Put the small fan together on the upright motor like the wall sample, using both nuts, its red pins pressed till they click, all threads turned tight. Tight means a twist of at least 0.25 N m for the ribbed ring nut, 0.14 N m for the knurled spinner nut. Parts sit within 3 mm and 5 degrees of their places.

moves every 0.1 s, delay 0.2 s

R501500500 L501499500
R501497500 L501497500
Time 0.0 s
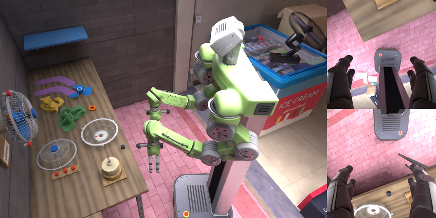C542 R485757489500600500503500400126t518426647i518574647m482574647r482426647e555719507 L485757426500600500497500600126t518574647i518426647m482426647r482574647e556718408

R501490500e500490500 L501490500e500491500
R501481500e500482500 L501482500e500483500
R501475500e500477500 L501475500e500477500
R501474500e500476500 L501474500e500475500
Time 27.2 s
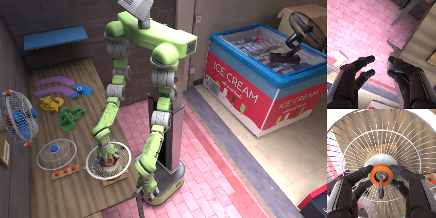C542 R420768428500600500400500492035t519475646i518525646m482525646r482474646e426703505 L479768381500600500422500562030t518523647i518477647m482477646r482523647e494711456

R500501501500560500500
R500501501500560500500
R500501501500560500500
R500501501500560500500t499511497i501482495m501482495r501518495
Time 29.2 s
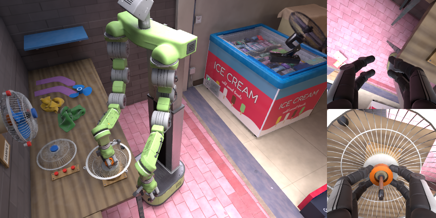C542 R420768428500600500536500407035t519475646i518525646m482525646r482473646e426718504 L479767381500600500422500562030t518523647i518477647m482477646r482523647e494711456

R500501501500560500500
R500501501500557500500t500509497i501487496m501487496r501514496
R500501501500536500500t500503499i500495499m500496499r500505499
R500501501500514500500t500499500i500501500m500501500r500499500
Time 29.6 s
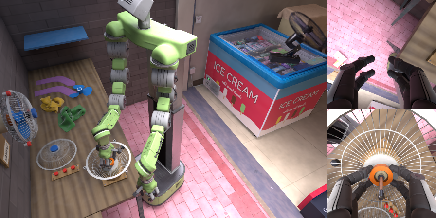C542 R420768428500600500458500409035t519474646i518525646m482525646r482473646e426720504 L479768381500600500422500562030t518523647i518477647m482477646r482523647e494711456

Rt500499500m500501500r500499500
Rt500499500i500502500m500502500r500499500
Rt500498500i500502500m500502500r500499500
Rt500496500i500504500m500504500r500497500
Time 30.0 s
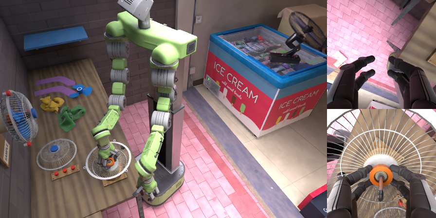C542 R420769428500600500453500412039t519472646i518527646m482528646r482471646e426721504 L479768381500600500422500562030t518523647i518477647m482477646r482523647e494711456

Rr500497500
Rt500498500m500502500
Rt500499500i500502500m500502500
R500499501499497500500m500502501
R500499501499478500500t500499501i500502501r500499501
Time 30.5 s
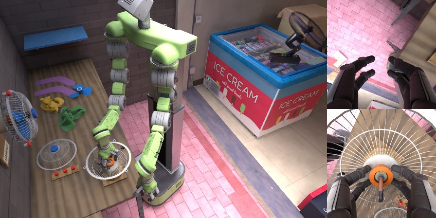C542 R420769428500600500453500412046t519469646i518531646m482531646r482468646e426721504 L479768381500600500422500562030t518523647i518477647m482477646r482523647e494711456

R500499502500456500500
R500499502500445500500
R500499502500444500500r500501500
R500500501500444500500
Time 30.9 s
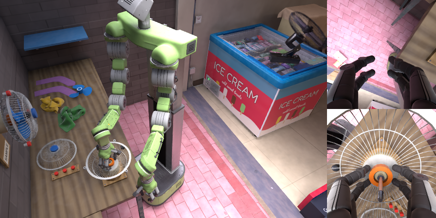C542 R420768428500600500493500400049t519467647i518533647m482533647r482465647e426720504 L479768381500600500422500562030t518523647i518477647m482477646r482523647e494711456

R500500501500443500500
R500500501500443500500
R500499501500444500500
R498499501499444500500t499499500
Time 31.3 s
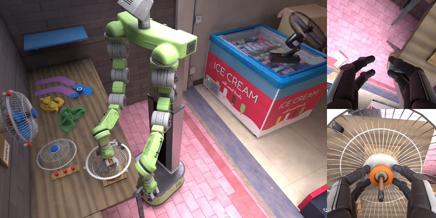C542 R421769428501600501575500434049t520468647i518533647m482533647r482467647e426718504 L479768381500600501422500562030t518523647i518477647m482477646r482523647e494711456

R499500501500443500500t499499500
R499500501500443500500
R500499501500443500500
R501499502499444500500
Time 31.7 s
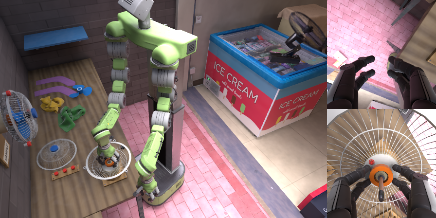C542 R420769428500600501600500500050t519467647i518533647m482533647r482467647e426716504 L479768381500600500422500562030t518523647i518477647m482477646r482523647e494711456

R501499502499444500500
R500499502500444500500
R499499502500443500500
R500499501500443500500
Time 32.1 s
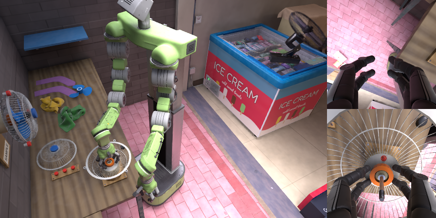C542 R420768428500600500560500580050t519467647i518533647m482533647r482467647e426714505 L479767381500600500422500562030t518523647i518477647m482477646r482523647e494711456

R500499501500444500500
R500499501500443500500
R500500501499443500500
R500500501499444500500e500491501
